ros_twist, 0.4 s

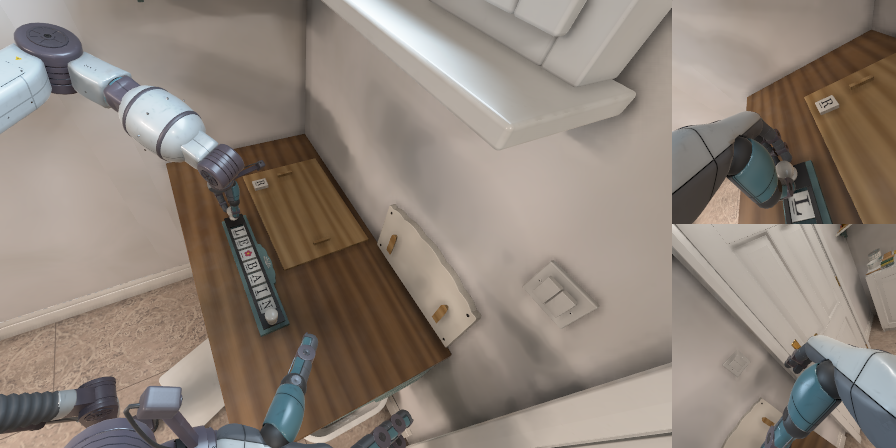R 680 -275 423, 79 46 -40, 46 -88 -10, 119, tips 21 -14 152, 30 130 154, 6 130 155. L 630 371 79, 4 -18 -98, 22 -96 18, 24, tips 21 -37 152, 34 -81 155, 9 -82 154. Base. Camera 590 -336 855, 32 54 -78, 91 -42 9

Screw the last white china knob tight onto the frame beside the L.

right_twist: {linear: {x: 0.000, y: 0.000, z: 0.000}, angular: {x: 0.00, y: 0.00, z: 0.00}}
right_gripper: {position: 0.119}
right_thumb: {thumb_x: 0.000, thumb_y: 0.000, thumb_z: 0.000}
right_index: {index_x: 0.000, index_y: 0.000, index_z: 0.000}
right_middle: {middle_x: 0.000, middle_y: 0.000, middle_z: 0.000}
left_twist: {linear: {x: -0.001, y: 0.000, z: -0.018}, angular: {x: 0.00, y: 0.00, z: 0.00}}
left_gripper: {position: 0.010}
left_thumb: {thumb_x: 0.000, thumb_y: 0.000, thumb_z: 0.000}
left_index: {index_x: 0.000, index_y: 0.000, index_z: 0.000}
left_middle: {middle_x: 0.000, middle_y: 0.000, middle_z: 0.000}
cmd_vel: {linear: {x: 0.000, y: 0.000}, angular: {z: 0.000}}
